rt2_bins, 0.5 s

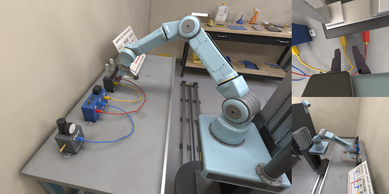R 677 -215 94, 37 0 -93, 0 -100 0, 28. Camera 383 562 608, 12 -78 -62, -98 -18 4

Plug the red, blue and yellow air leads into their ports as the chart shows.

0 72 128 189 128 128 128 157
